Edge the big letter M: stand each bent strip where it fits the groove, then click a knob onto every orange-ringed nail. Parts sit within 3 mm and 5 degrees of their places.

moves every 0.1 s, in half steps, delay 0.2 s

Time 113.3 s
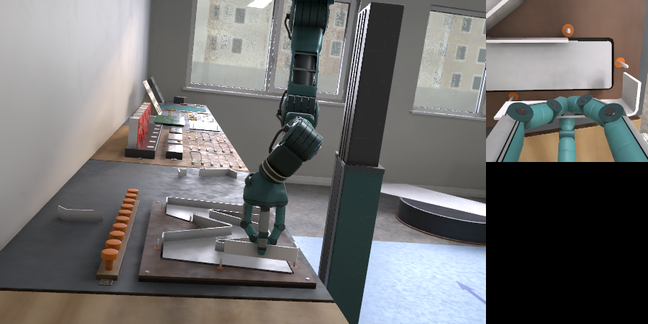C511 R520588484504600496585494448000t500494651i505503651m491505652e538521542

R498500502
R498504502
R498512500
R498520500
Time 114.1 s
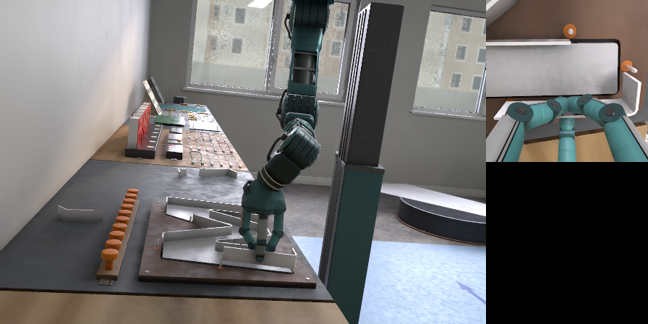C511 R520592484504600496585495447000t500494651i505503651m491505652e538520542

R498506502
R497502504
R497502504
R496502502
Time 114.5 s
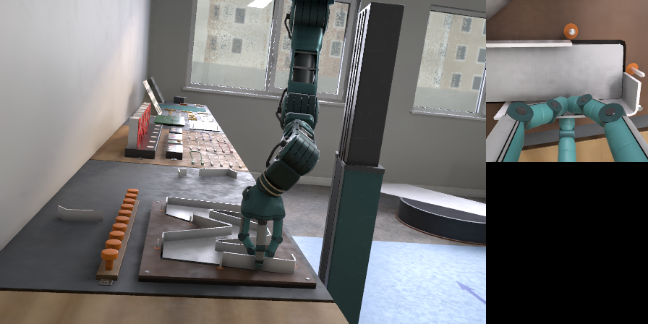C511 R520595484504600496585495447000t500494651i505503651m491505652e538519541

R498504500
R500506500502500502500
R502506500
R500504500500500500500
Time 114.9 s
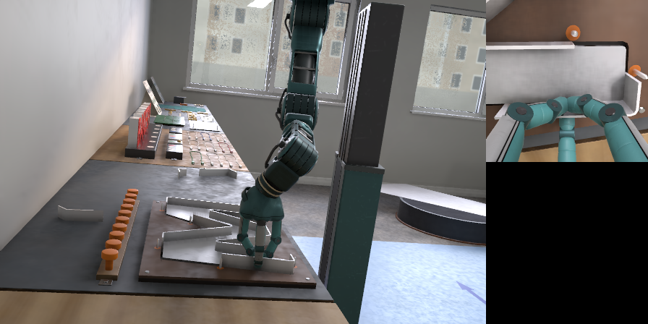C511 R519595485504600496585495447000t500494651i505503651m491505652e538520541

R500502500
hold
R502500500
hold
Rt500530476i462478459m540477458
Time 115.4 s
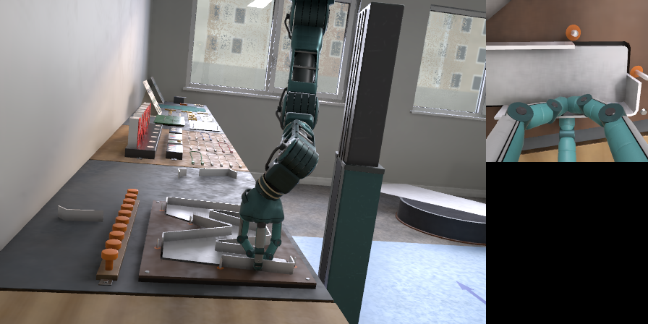C511 R519596484504600497585495447000t500494651i505503651m491505652e538519540

Rt500520484i472484473m531482472
Rt500498496i496498493m507496492
Rt500482501i515509501m488507500
Rt500481502i518510502m485508500
Rt500483504i519511504m484509502
Ri510506502m492505502
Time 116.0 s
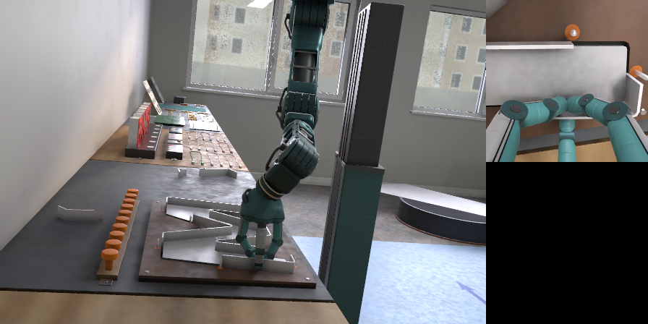C511 R520596484504600497585495447004t500490649i507504649m489506650e538519540

Ri503502501m498501501
Rt500496501i499500500
Rt500496501
Rt500496501
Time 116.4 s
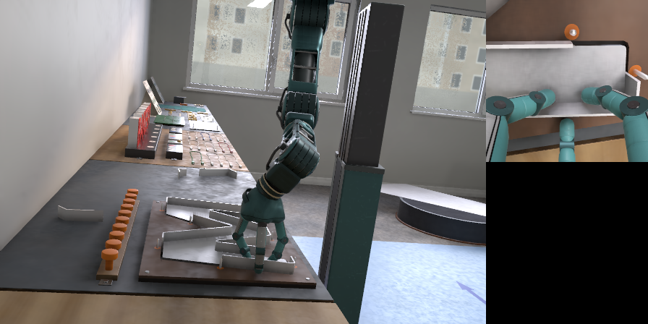C511 R520596484504600497585495447037t500475652i524514653m476514653e538519540

Rt500496501
hold
R498502502
R498490502
R495476505500500498500
R483456510498504496500t500501500
R469444526496508497500t500502500
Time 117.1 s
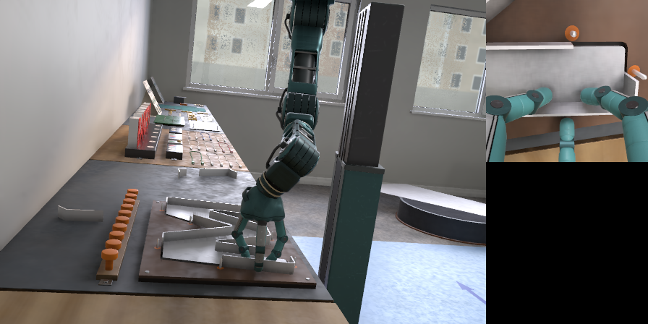C511 R519594485504600497585495447038t500471653i523513653m477514653e538519541

R447456547491512491500
R425478566488518485500t500502500
R410492584486522482500
R407498592484524484500
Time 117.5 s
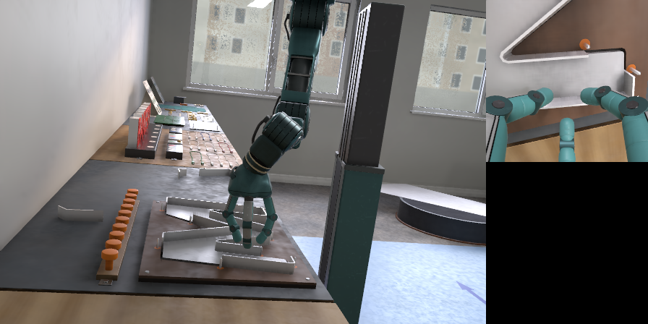C511 R511585492509599491580488442037t500473653i523513653m477514653e534526549

R409500598489524491500
R412500602496524500500
R418500605503524506500
R420500607505524505500
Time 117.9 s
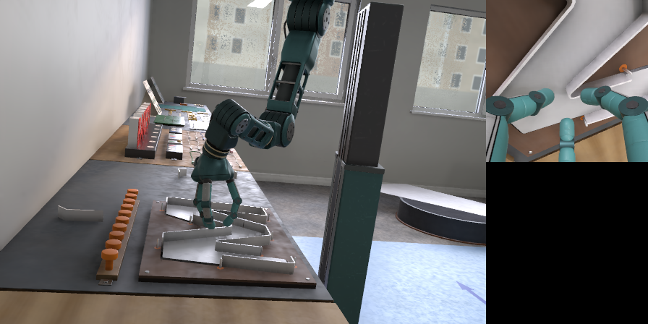C511 R491584511515597479567475431036t500474653i523513653m477514653e527534566

R425500608505522505500
R427500612507522507500
R432500615509522511500
R438500616514522512500
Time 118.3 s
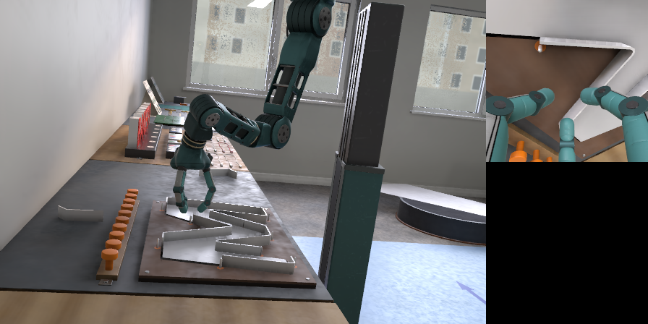C511 R474584535508598480555479419036t500474653i523513653m477514653e524537578

R444500618520522514500
R446500619526524515500
R448500621528522515500
R453500623526522513500
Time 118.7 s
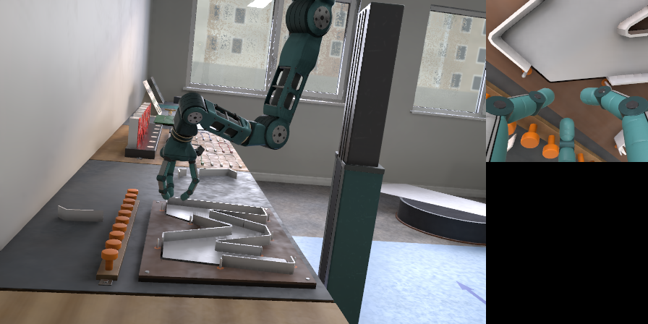C511 R461584560497599490542492410036t500474653i523513653m477514653e524539585

R459500624521522509500
R461500626515522508500
R465500629511522507500
R472500630509522505500
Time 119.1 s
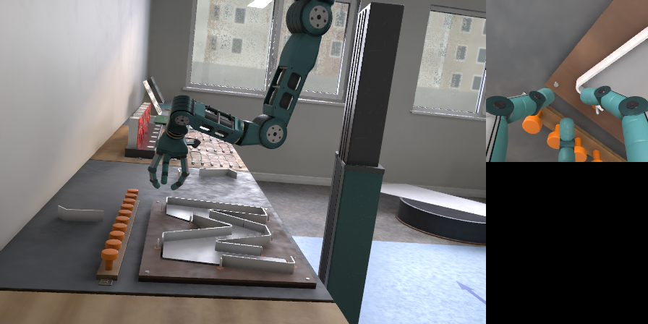C511 R451584588489599507526510404036t500474653i523513653m477514653e523539590

R476500630509522505500
R480500631508520503500
R484500631506520503500
R488500632506522503500
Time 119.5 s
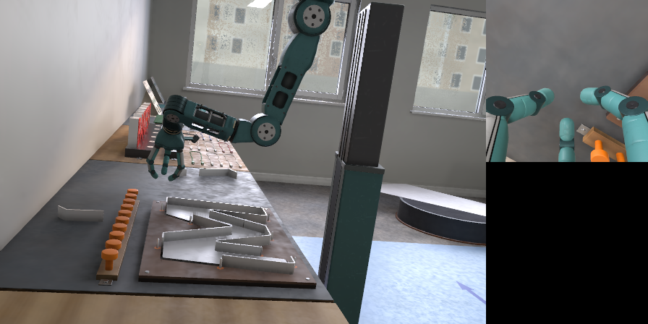C511 R446584616488598514510515402036t500474653i523513653m477514653e520539596

R494500634506522503500
R498498633506522503500
R504498632508522503500
R508500632508522503500
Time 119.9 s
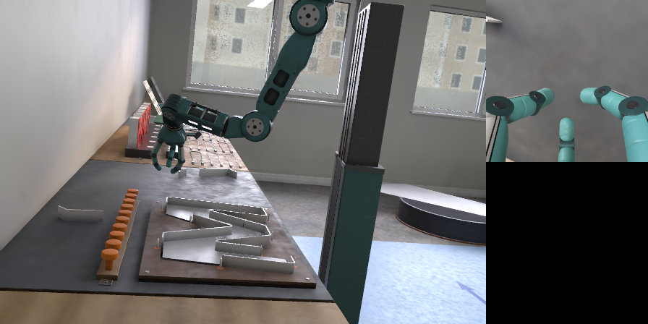C511 R444584645489598519494519402036t500474653i523513653m477514653e515537603

R512500630508522503500
R515500623506522503500
R516512599506518501500
R513524573506514501500
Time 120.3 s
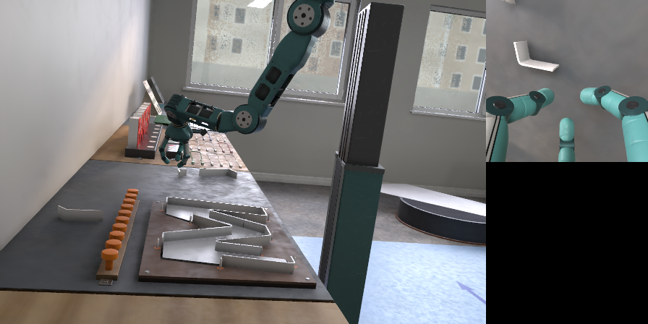C511 R447584673491596526477523405036t500474653i523513653m477514653e509534613

R507530541504508500500
R502528518502504500500
R500516504
hold
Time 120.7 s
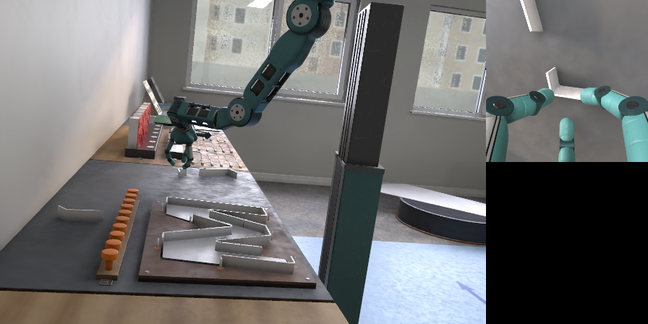C511 R450589687494596528469525408036t500474653i523513653m477514653e505530621

hold
R500510498t500503500i497498500m503498500
R500520498t500506500i495497500m505497500
R500526500
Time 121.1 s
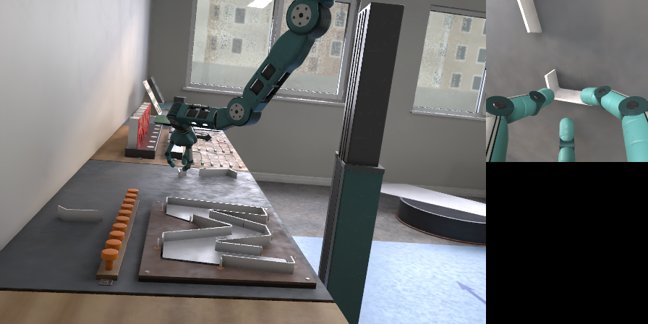C511 R450591688494595529469526409036t500474653i523513653m477513653e504529621

R500528500t500506500i495497500m505497500
R500522500t500506500i495497500m505497500
R500512500t500506500i495497500m505497500
R500504500t500506500i495497500m505497500
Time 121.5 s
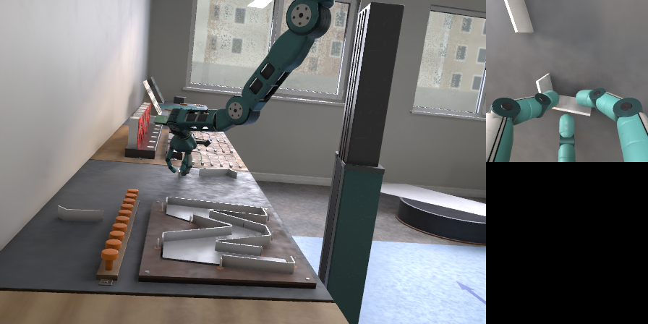C511 R450596687494596529469526409023t500481653i518510653m482510653e503528622

Rt500506500i495497500m505497500
Rt500506500i495497500m505497500
Rt500506500i495497500m505497500
Rt500506499i495497499m506497499
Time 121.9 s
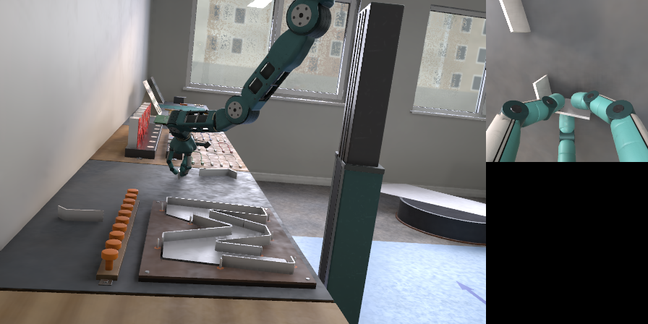C511 R450597687494596529469526409009t500489653i512507653m488507653e503528622

Rt500501499i494497499m501499499
Rt500508496i491495495m510494494
Rt500521487i475486481m527484480
Rt500532476i464479464m539477462
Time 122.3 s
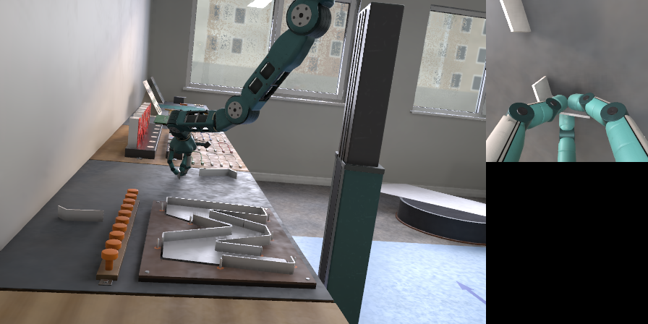C511 R450597687494595529469526409003t500492653i508505653m489506654e503528622

Rt500534472i461478457m542476455
Rt500533473m541476456
Rt500533473i462478458m541476457
hold
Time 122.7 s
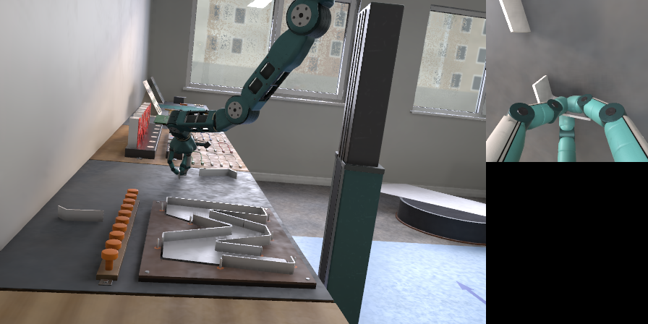C511 R450597687494596529469526409000t500495651i506503651m491505652e503528622

hold
R500492500
R500482500
R500468498
R500454498
R500446500
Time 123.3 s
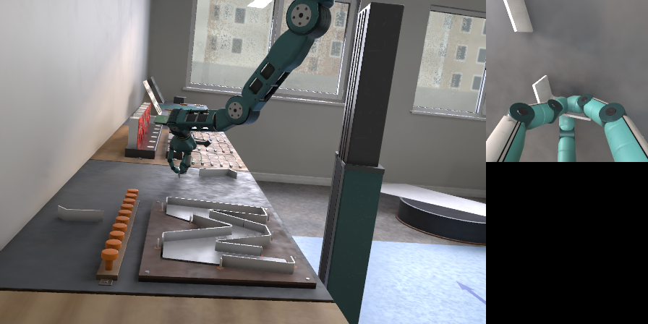C511 R450596688494595529469526409000t500495651i506503651m491505652e503528622

R500450500
R502462500
R500476500
R500490500
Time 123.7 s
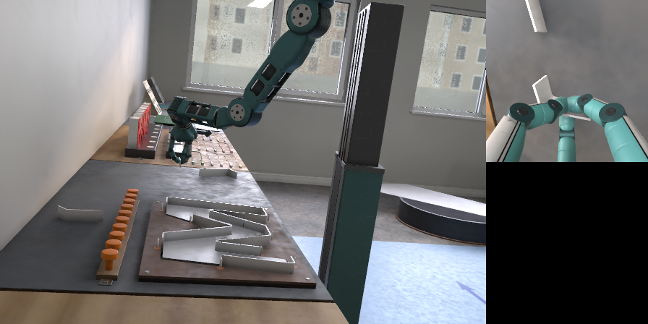C511 R450585687493595529469526409000t500495651i506503651m491505652e505530621

hold
R500500500
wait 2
B503500508
B508500522
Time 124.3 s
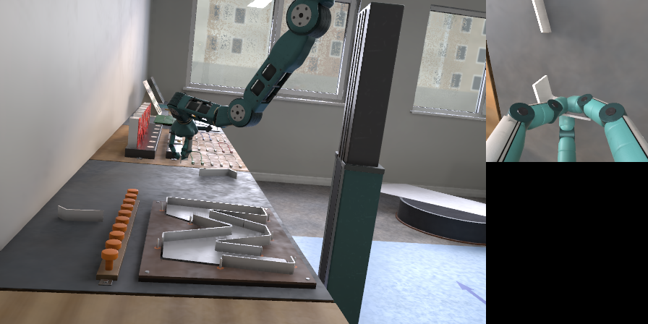C511 R450582687494596529469526409000t500495651i506503651m491505652e505530621

R498500498500498500500 B513500538
B518501552
R494502497 B521501563
B524502570
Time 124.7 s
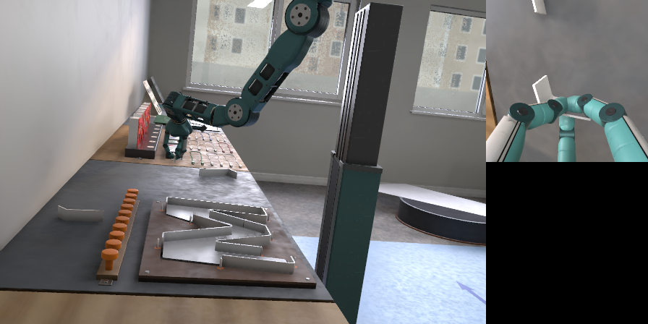C511 R443582681492596528474525407000t500495651i506503651m491505652e501530618

B525502572
B525502571
B523502566
B521501559
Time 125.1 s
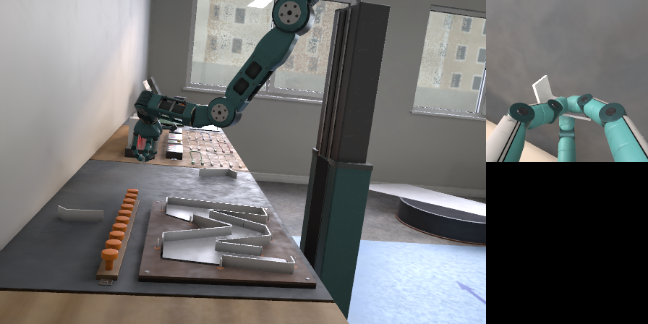C511 R417582655486596526494526404000t500495651i506503651m491505652e488530605

B517501547
B512501534
B506500519
R504498503
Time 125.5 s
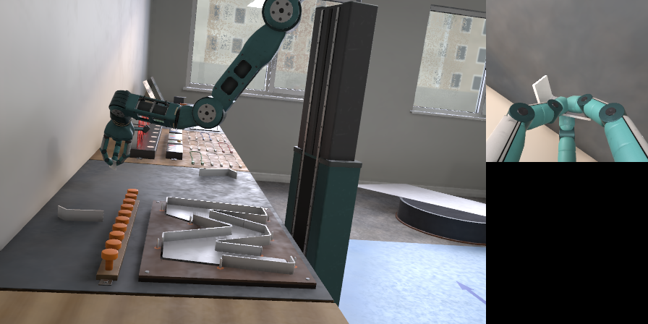C511 R400582628482596524511526404000t500495651i506503651m491505652e479530591

R505498505
hold
hold
hold
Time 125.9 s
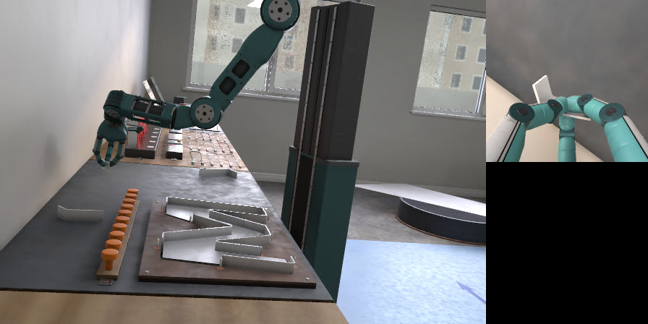C511 R398582623481595523514526404000t500495651i506503651m491505652e478530588

hold
hold
hold
R503498492495504507500
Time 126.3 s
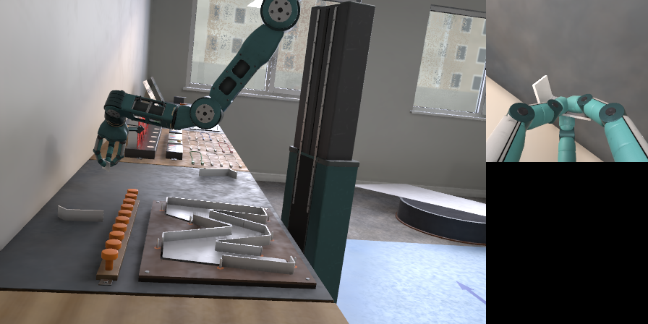C511 R398582623481596523514526404000t500495651i506503651m491505652e478530589

R505496477490510513500
R509492455481520525500
R512488434470528534500
R518476419461534541500
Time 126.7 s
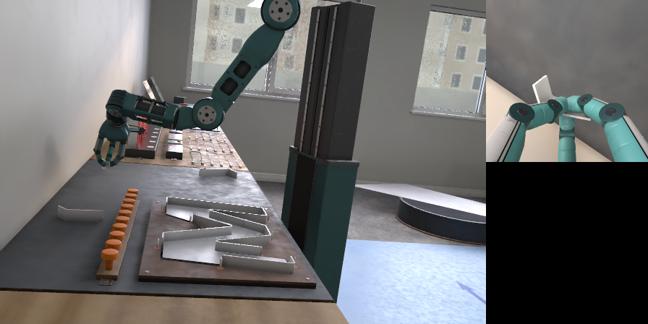C511 R399582621477595520510523403000t500495651i506503651m491505652e480531588

R521466411453540544500
R531468406449542541500
R541476404448542533500
R549486405447540525500
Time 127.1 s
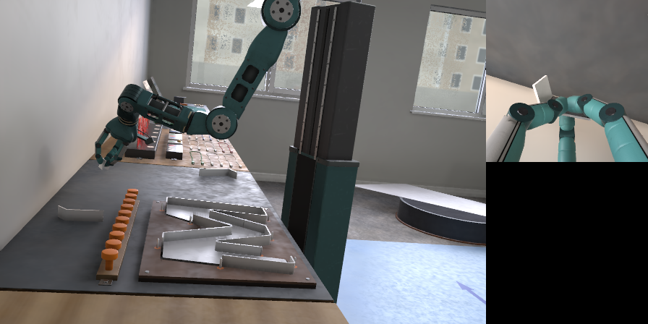C511 R401577604453588503482494402000t500495651i506503651m491505652e491536585

R557490406446540519500
R565494409447540511500
R570496411446538507500
R572498413450536500500
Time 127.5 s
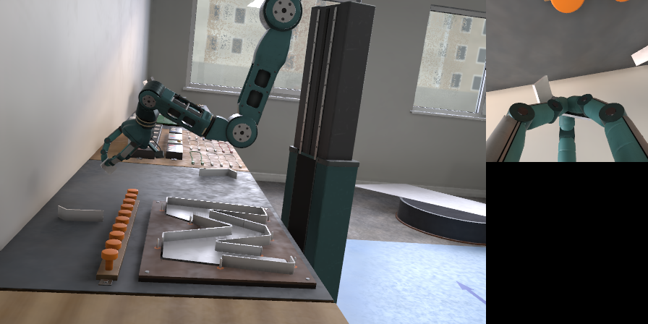C511 R411572583434575490460453421000t500495651i506503651m491505652e505540583

R574502412451534496500
R576504412455532491500
R578504412456532485500
R578506412457528481500
